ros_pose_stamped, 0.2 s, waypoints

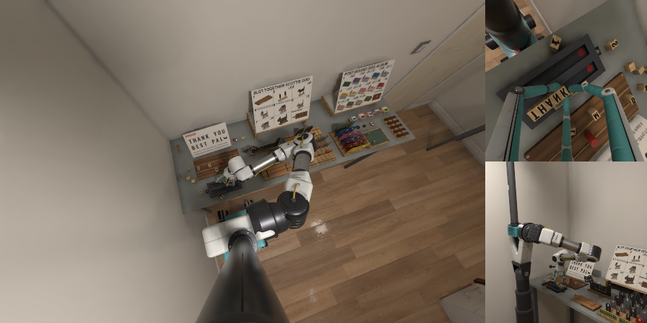R 335 13 34, 2 34 -94, 89 43 17, 22, tips 0 -21 199, 11 6 197, -16 10 199. Base. Camera 30 -25 1140, 34 -11 -93, -31 -95 0
pose: {position: {x: 0.3348, y: 0.0134, z: 0.0342}, orientation: {x: -0.513, y: -0.841, z: -0.153, w: 0.084}}
gripper: {position: 0.0220}
thumb: {thumb_x: 0.0000, thumb_y: -0.0210, thumb_z: 0.1991}
index: {index_x: 0.0107, index_y: 0.0063, index_z: 0.1971}
middle: {middle_x: -0.0156, middle_y: 0.0104, middle_z: 0.1990}
base: {forward: 0.0000, left: 0.0000, turn_left: 0.000}

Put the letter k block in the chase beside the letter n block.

pose: {position: {x: 0.3408, y: 0.0204, z: 0.0575}, orientation: {x: -0.510, y: -0.842, z: -0.152, w: 0.084}}
gripper: {position: 0.0334}
thumb: {thumb_x: 0.0000, thumb_y: -0.0265, thumb_z: 0.1991}
index: {index_x: 0.0193, index_y: 0.0113, index_z: 0.1981}
middle: {middle_x: -0.0213, middle_y: 0.0130, middle_z: 0.1990}
